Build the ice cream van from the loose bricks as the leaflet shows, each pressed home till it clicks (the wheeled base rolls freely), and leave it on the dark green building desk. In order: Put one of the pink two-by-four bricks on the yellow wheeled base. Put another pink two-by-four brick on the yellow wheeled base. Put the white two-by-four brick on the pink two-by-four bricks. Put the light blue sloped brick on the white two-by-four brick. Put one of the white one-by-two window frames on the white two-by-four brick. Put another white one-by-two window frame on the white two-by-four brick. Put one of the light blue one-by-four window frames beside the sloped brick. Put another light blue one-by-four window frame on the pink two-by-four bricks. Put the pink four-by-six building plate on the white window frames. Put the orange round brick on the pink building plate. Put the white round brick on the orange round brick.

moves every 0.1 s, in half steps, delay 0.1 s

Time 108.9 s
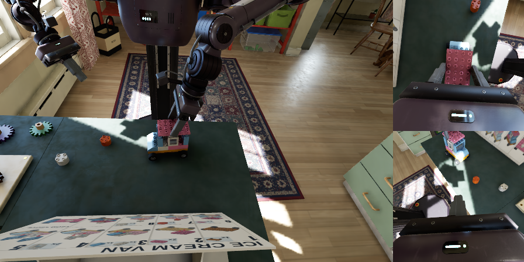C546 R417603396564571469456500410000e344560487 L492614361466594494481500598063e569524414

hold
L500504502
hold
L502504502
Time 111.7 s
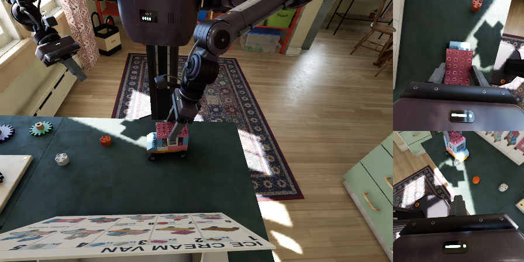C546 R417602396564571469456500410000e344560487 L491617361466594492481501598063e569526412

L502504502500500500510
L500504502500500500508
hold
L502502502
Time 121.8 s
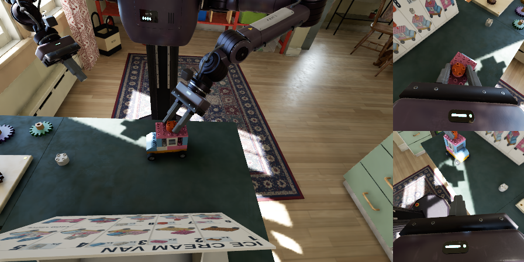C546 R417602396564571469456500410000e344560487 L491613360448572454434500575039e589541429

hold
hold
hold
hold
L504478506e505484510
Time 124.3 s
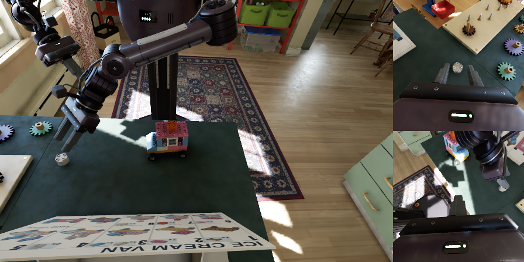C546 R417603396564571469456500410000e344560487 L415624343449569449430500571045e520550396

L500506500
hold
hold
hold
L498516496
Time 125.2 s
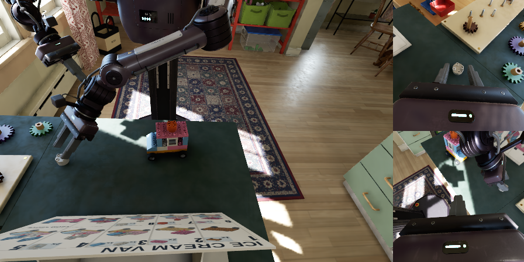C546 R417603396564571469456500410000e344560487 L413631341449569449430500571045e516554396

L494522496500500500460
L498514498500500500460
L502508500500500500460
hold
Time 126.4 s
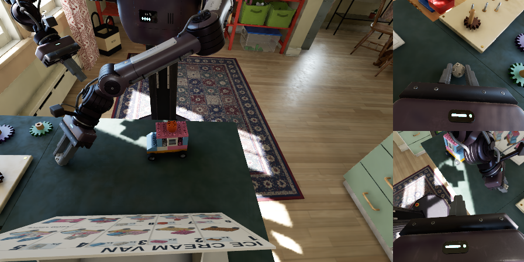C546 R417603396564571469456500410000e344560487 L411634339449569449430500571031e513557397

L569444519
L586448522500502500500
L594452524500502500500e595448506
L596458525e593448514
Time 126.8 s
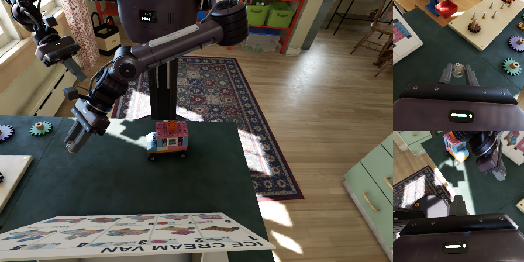C546 R417603396564571469456500410000e344560487 L425622343448569450431500572031e530547395

L598464527502502500500
L598466527502504500500
L600468525
L602468525500502500500
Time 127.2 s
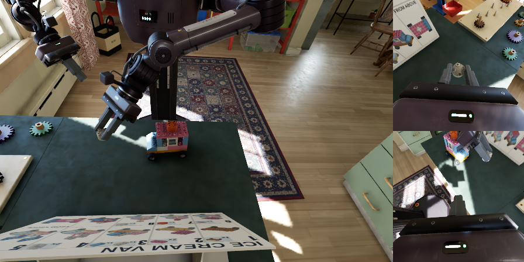C546 R417603396564570469456500410000e344560487 L446613348447569451432500573031e552539400

L602470527
L602474527500502500500
L602478527e583482572
L598480525502502500500
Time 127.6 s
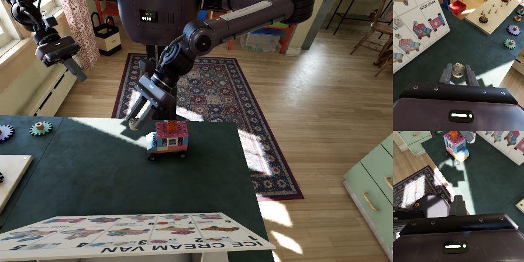C546 R417603396564570469456500410000e344560487 L468606354447569451433500574031e573535413

L588484524
L571494519500502500500
L555502514
L531510508
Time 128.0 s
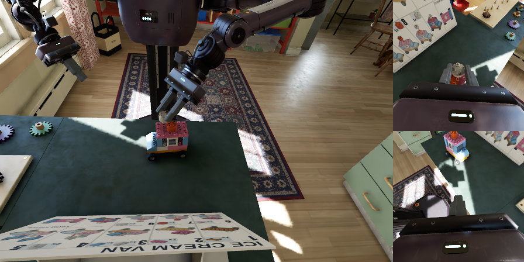C546 R417602396564571469456500410000e344560487 L487602359446569452434500575031e588535429

L510516503
L502514502
L500508502
hold
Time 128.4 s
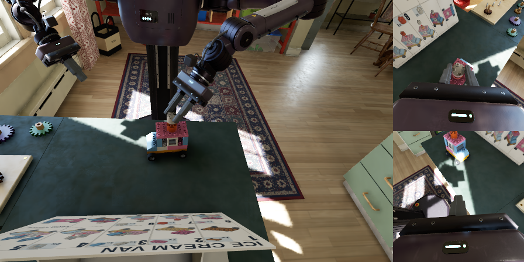C546 R417603396564571469456500410000e344560487 L491604360446569452434500575031e590537432

hold
hold
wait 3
L500508502500502500500
L500512502500504500500
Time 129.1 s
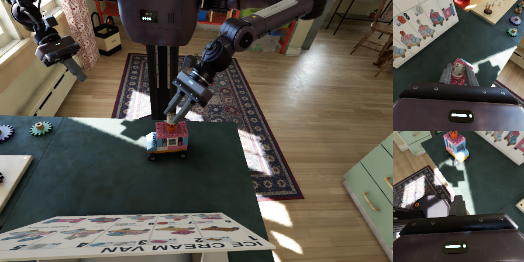C546 R417603396564571469456500410000e344560487 L491604360446569452434500575031e590537432

L502510500
L502506500
hold
L500504502
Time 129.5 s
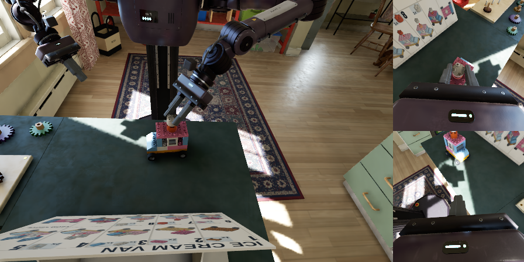C546 R417603396564571469456500410000e344560487 L491606360445569453435500576031e590538431

hold
L502506502
L502506502
L502508502
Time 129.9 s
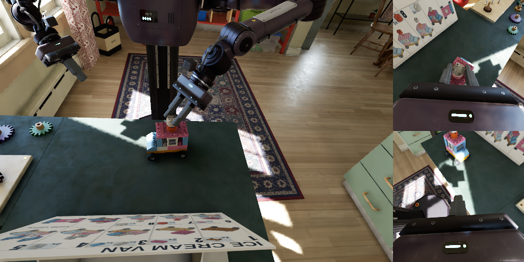C546 R417603396564571469456500410000e344560487 L491607360445569453435500576031e590538431

L500512502
L502518502502500498500
L502524502
L502526502
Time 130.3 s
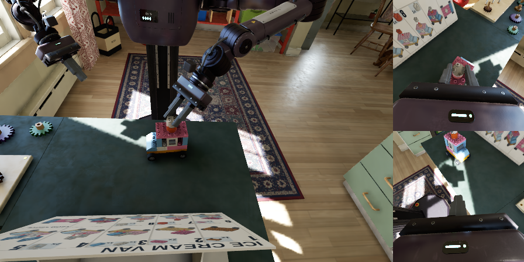C546 R417602396564571469456500410000e344560487 L491608360445569453435500576031e590539431

L504524502504500496500
hold
L504516504502500498500
L504510504e500490502
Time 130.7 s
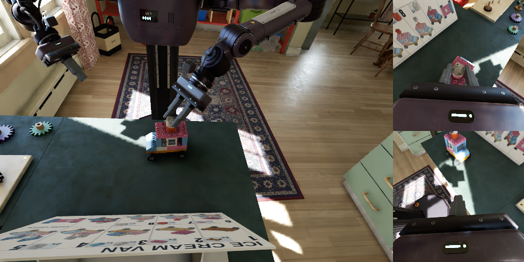C546 R417603396564571469456500410000e344559487 L491608359445569453435500576031e590539430

L502506502502500500500e498488500
L502504502500500500500
L502502502
hold
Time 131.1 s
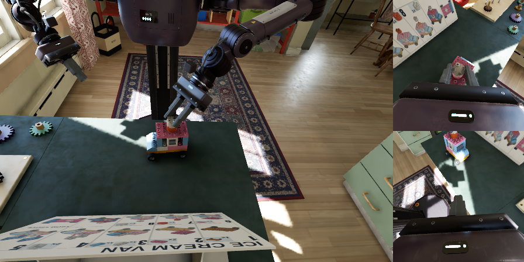C546 R417603396564571469456500410000e344560487 L491608360445569453435500576031e590538431

L500502502
hold
hold
hold
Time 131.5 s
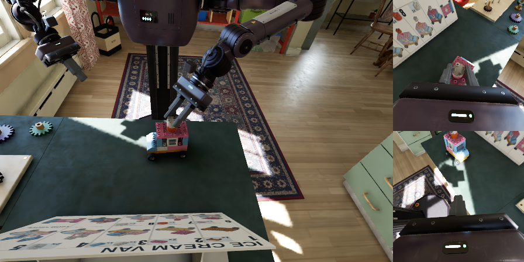C546 R417602396564571469456500410000e344560487 L491608360445569453435500576031e590538431

hold
hold
L500502502500500500510
L500502502500500500508
hold
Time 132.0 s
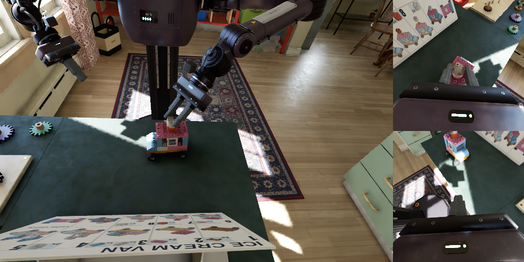C546 R417602396564571469456500410000e344560487 L491608360445569453435500576031e590538431

hold
hold
hold
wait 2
L506480506
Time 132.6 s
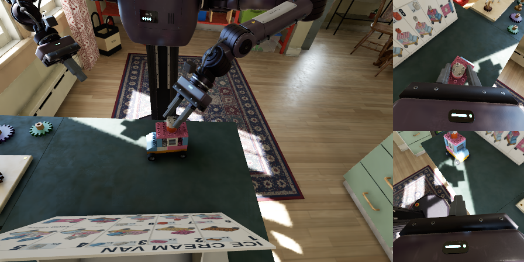C546 R417603396564571469456500410000e344560487 L491608360445569453435500576039e590538431

L515458509
L535446510
L555446508
L579466509500500498500
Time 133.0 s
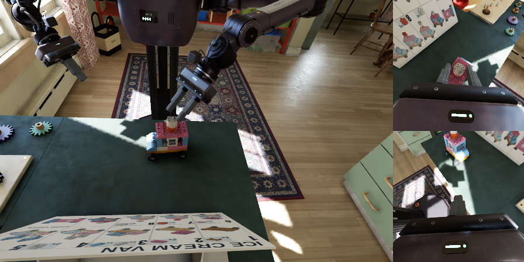C546 R417603396564571469456500410000e344560487 L495600361445569453435500576039e593536436

L595492510502500498521
L601508509
L599518507
L589524508
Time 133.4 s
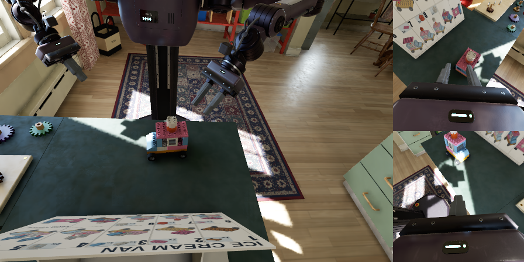C546 R418602396564571469456500410000e344560487 L514596363446570454435500576039e599541453

L577526509
L561524506500500498500
L542520505
L526514502
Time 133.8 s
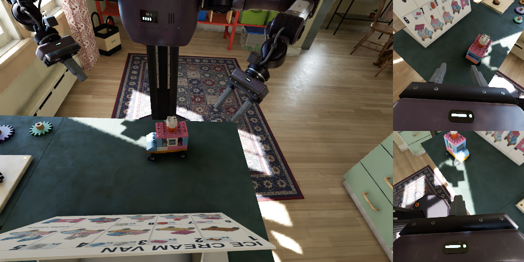C546 R418602396564571469456500410000e344560487 L532601364446570454435500576060e602546464

L516508501
L510506501
hold
hold
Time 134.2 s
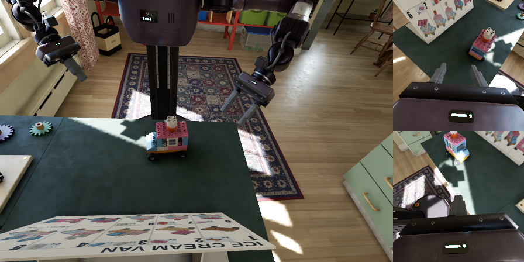C546 R418602396564571469456500410000e344560487 L536603364446570454435500576060e602548466

hold
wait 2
L496500502
hold
hold
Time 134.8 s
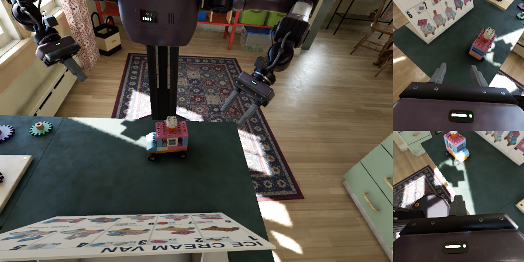C546 R418602396564571469456500410000e344560487 L536603364446570454435500576060e602548466

hold
hold
hold
hold
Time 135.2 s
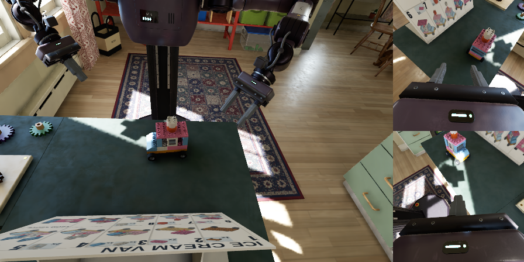C546 R418602396564571469456500410000e344560487 L536602364446570454435500576060e602547466

hold
hold
hold
hold
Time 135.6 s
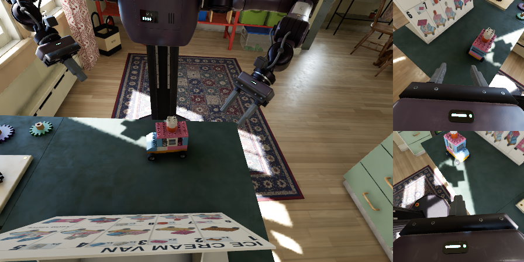C546 R418602396564571469456500410000e344560487 L536602364446570454435500576060e602547466

done
